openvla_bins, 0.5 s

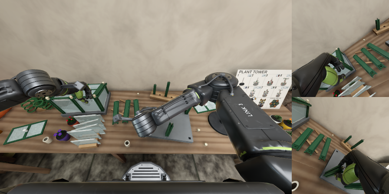R -6 133 524, -1 66 75, 15 -74 65, 11, tips 15 28 124, 16 62 125, 7 45 63, -10 43 56, -22 42 51. L -301 11 500, 0 66 75, 0 75 -66, 12, tips 15 -33 124, 24 -61 125, 6 -60 125, -10 -40 66, -21 -39 59. Base. Head 0 49. Camera 648, 0 -66 -75

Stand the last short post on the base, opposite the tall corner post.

128 128 128 128 128 128 59 128 126 128 128 132 128 127 127 136 128 127 132 129 126 134 128 128 128 128 128 128 32 128 128 128 128 128 128 128 128 128 128 128 128 128 128 128 128 128 128 128 128
